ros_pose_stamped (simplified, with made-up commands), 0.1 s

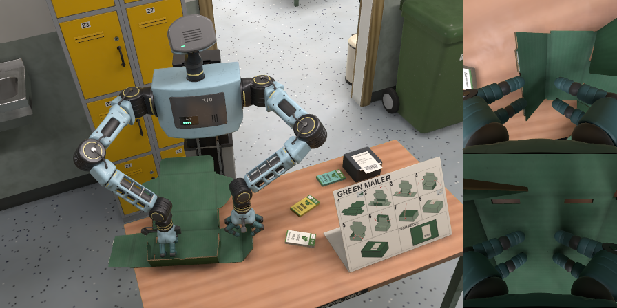R 398 -155 798, 0 0 -100, -100 3 0, 37, tips 19 -27 111, 19 27 111, -19 27 111, -19 -27 111. L 404 128 862, 0 1 -100, -4 -100 -1, 37, tips 18 26 111, 19 -27 112, -19 -27 111, -19 26 110. Base. Camera 1525 137 2223, -76 -2 -65, 4 100 -8
right_pose: {position: {x: 0.3983, y: -0.1551, z: 0.7975}, orientation: {x: -0.696, y: 0.718, z: 0.000, w: 0.001}}
right_gripper: {position: 0.0369}
right_thumb: {thumb_x: 0.0186, thumb_y: -0.0266, thumb_z: 0.1108}
right_index: {index_x: 0.0186, index_y: 0.0265, index_z: 0.1108}
right_middle: {middle_x: -0.0186, middle_y: 0.0265, middle_z: 0.1108}
right_ring: {ring_x: -0.0186, ring_y: -0.0265, ring_z: 0.1108}
left_pose: {position: {x: 0.4037, y: 0.1277, z: 0.8621}, orientation: {x: -1.000, y: 0.020, z: -0.002, w: 0.003}}
left_gripper: {position: 0.0374}
left_thumb: {thumb_x: 0.0184, thumb_y: 0.0263, thumb_z: 0.1107}
left_index: {index_x: 0.0186, index_y: -0.0273, index_z: 0.1115}
left_middle: {middle_x: -0.0186, middle_y: -0.0271, middle_z: 0.1114}
left_ring: {ring_x: -0.0186, ring_y: 0.0261, ring_z: 0.1104}
base: {forward: 0.0000, left: 0.0000, turn_left: 0.000}

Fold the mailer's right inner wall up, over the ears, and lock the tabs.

right_pose: {position: {x: 0.3963, y: -0.1553, z: 0.7835}, orientation: {x: -0.696, y: 0.718, z: 0.000, w: 0.000}}
right_gripper: {position: 0.0445}
right_thumb: {thumb_x: 0.0186, thumb_y: -0.0310, thumb_z: 0.1133}
right_index: {index_x: 0.0186, index_y: 0.0346, index_z: 0.1149}
right_middle: {middle_x: -0.0186, middle_y: 0.0345, middle_z: 0.1148}
right_ring: {ring_x: -0.0186, ring_y: -0.0309, ring_z: 0.1128}
left_pose: {position: {x: 0.4043, y: 0.1250, z: 0.8580}, orientation: {x: -1.000, y: 0.020, z: -0.001, w: -0.001}}
left_gripper: {position: 0.0364}
left_thumb: {thumb_x: 0.0184, thumb_y: 0.0263, thumb_z: 0.1113}
left_index: {index_x: 0.0186, index_y: -0.0267, index_z: 0.1118}
left_middle: {middle_x: -0.0186, middle_y: -0.0276, middle_z: 0.1117}
left_ring: {ring_x: -0.0186, ring_y: 0.0255, ring_z: 0.1108}
